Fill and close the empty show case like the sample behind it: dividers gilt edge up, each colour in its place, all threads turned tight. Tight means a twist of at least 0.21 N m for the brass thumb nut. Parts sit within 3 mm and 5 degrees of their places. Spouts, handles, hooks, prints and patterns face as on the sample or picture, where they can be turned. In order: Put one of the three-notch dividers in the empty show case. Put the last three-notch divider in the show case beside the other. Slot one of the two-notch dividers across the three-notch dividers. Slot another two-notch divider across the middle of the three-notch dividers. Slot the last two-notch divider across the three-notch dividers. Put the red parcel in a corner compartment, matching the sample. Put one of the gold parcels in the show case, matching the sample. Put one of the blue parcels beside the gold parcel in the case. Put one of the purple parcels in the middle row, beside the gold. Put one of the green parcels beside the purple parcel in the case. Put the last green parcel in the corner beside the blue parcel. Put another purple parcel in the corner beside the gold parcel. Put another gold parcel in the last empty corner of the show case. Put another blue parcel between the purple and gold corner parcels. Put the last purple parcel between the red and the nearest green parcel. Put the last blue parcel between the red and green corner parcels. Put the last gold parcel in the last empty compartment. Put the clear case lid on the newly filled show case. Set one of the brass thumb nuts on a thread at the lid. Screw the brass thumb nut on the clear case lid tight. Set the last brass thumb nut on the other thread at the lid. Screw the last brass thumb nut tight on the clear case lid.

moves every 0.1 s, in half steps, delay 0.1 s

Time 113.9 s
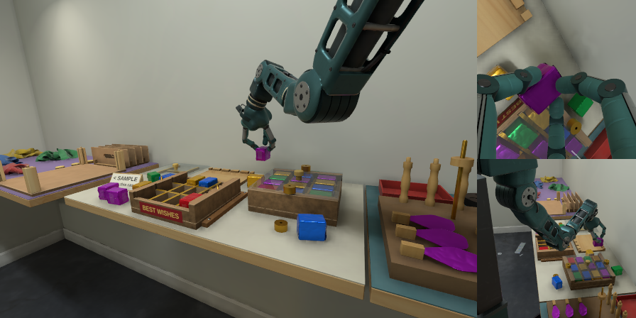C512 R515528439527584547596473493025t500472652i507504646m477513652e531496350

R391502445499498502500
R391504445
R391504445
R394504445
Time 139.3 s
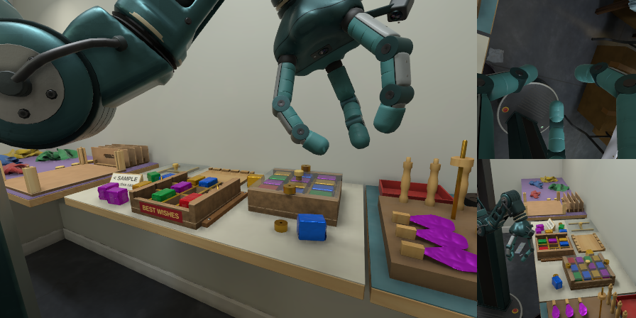C512 R524505304517589458436477426048t500467652i528516652m472516652e456493302

R503500500 B466502469
B472501475
B478501482
R503502500 B484501489
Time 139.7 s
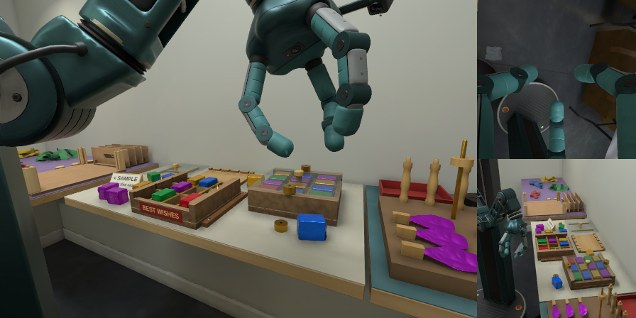C512 R517505302513589456430477433048t500467652i528516652m472516652e449493306

B491500493
B497500499
B500500503
B500500509
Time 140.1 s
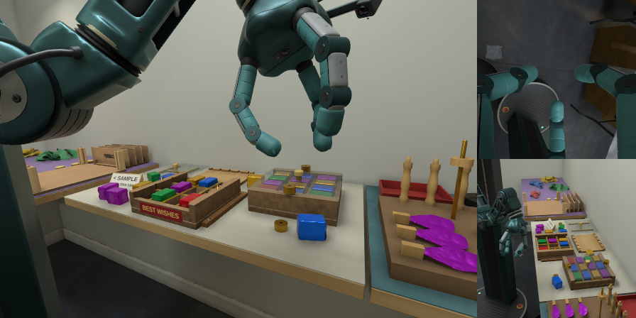C512 R516505304513589456430477433048t500467652i528516652m472516652e447493308

B500500517
B500500525
B500500533
R499500502 B500500540
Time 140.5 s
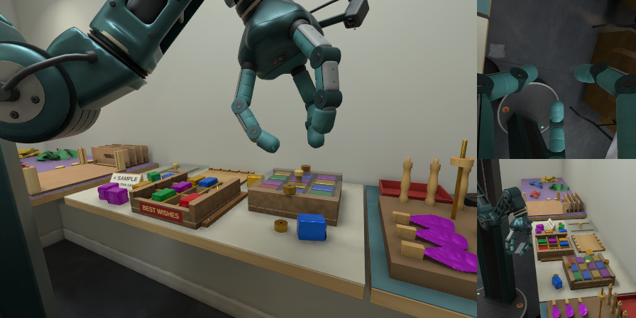C512 R516505316516589457436477427048t500467652i528516652m472516652e448493313

R499500502500498500500 B500500547
B500500553
B500500559
B499500565
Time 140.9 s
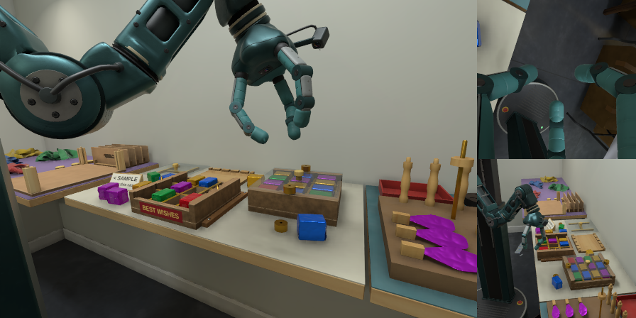C512 R515505335522589460448477418048t500467652i528516652m472516652e447493324

R500500503 B499500569
B500501573
B500501577
B499501579
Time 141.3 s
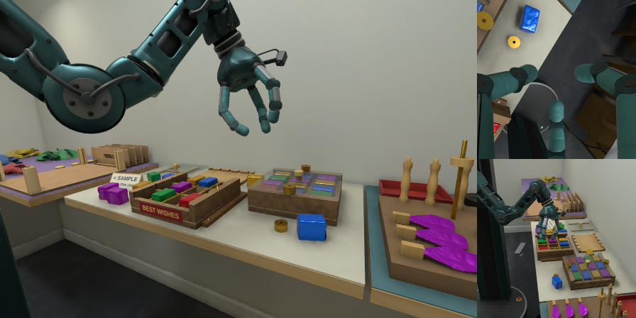C512 R507505364530589466467477409048t500467652i528516652m472516652e444493338

B499501582
B500501583
B500501584
B499501583
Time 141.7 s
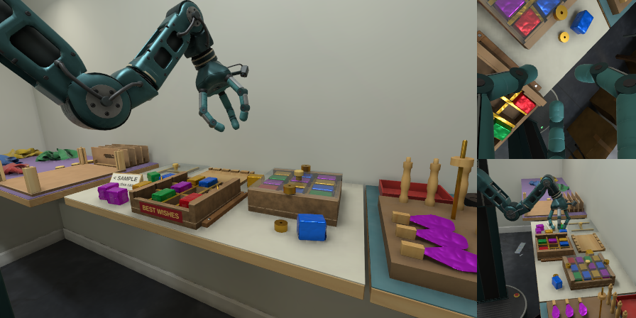C512 R491505394538589475490477403048t500467652i528516652m472516652e436493353

B499501584
B499501582
B499501580
B499501577
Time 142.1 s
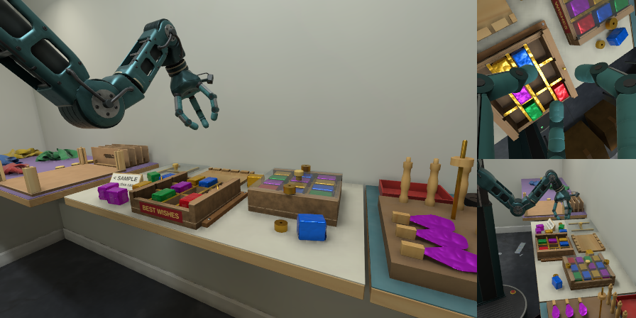C512 R468505418543589485514477404048t500467652i528516652m472516652e425493365

B499501573
B499501568
B499501564
B499501560
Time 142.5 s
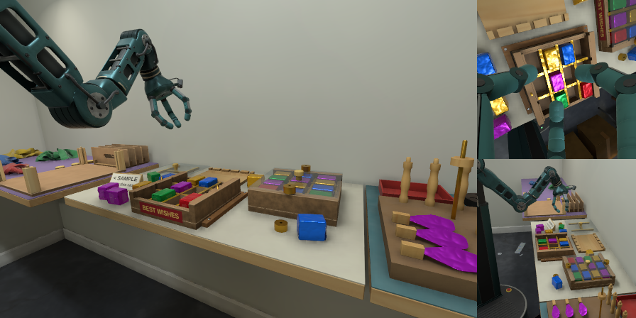C512 R442505436545589495536477410048t500467652i528516652m472516652e414493373

B499501553
R501500498 B499501547
B499501541
B499501534
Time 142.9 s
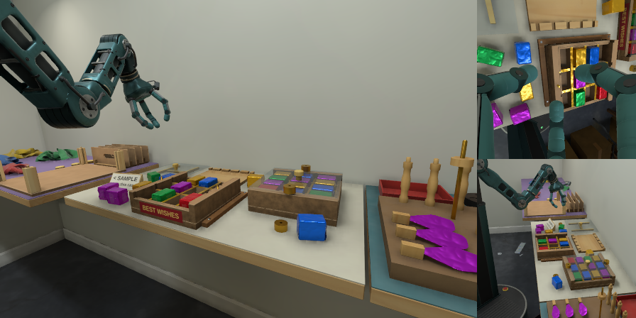C512 R427505442546589501547477415048t500467652i528516652m472516652e405493377

B499501527
B499501519
R503500500 B500501512
hold
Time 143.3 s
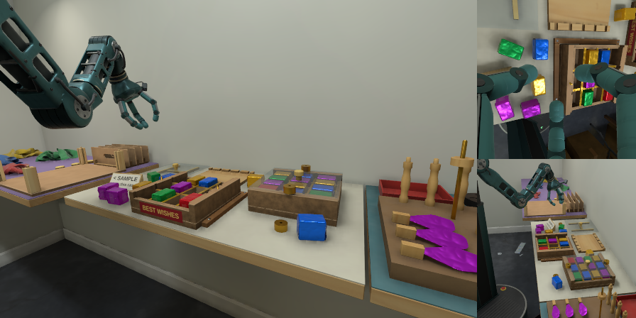C512 R418505445545589504553477418048t500467652i528516652m472516652e401493378

hold
hold
hold
hold
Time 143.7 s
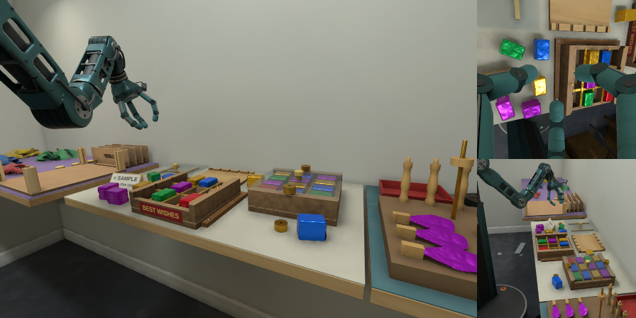C512 R419505445545589504553477418048t500467652i528516652m472516652e401493378

R501502511500496500500t500496500i504502500m496502500 B500500500
R502510525499492502500t500490500i509505500m492505500
R501530538500484503500t500488500i511506500m490506500
R502552544500474503500
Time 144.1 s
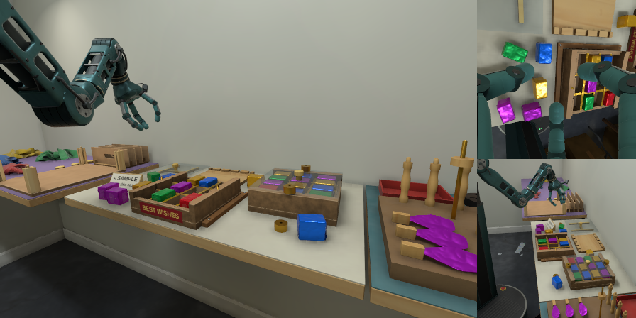C512 R419508450544589506558477422064t500459652i535520652m465520652e402492380

R503576537500462503500
R502592525500452503500
R501600514500452503500
R502598507502456501500
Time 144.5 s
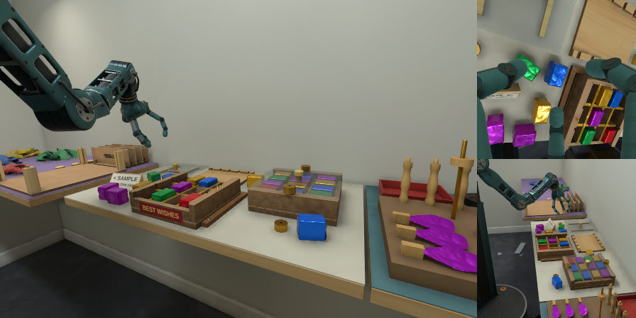C512 R419527456539590519580477444073t500455652i539522652m461522652e405496375

R500582503503466500500
R500560500503478500500
R500534500502490501500
hold
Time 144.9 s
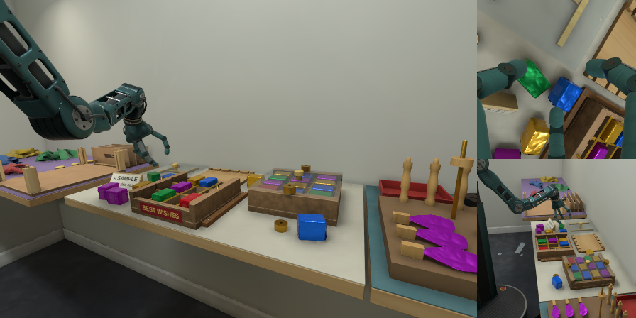C512 R419540457535590527589478459073t500455652i539522652m461522652e407499370

hold
hold
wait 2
R498496499
R497494497
